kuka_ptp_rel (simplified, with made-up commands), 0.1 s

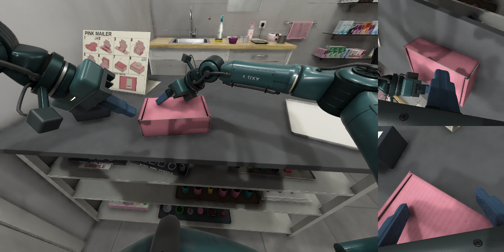R joints 99 29 -96 86 -84 39 18, 605 4 77, 45 62 -64, 69 -70 -19, 100. L joints 140 55 -117 126 -63 46 54, 404 94 154, 35 -58 -74, 28 81 -51, 0. Torso joints 252. Camera 113 -11 331, 77 -10 -63, -12 -99 0

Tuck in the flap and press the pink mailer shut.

R: PTP_REL {A1 0.78, A2 -0.06, A3 0.83, A4 -0.64, A5 1.14, A6 1.30, A7 -0.79}
R: GRIP(99.7)
L: PTP_REL {A1 0.08, A2 0.05, A3 0.01, A4 0.10, A5 -0.03, A6 0.01, A7 0.07}
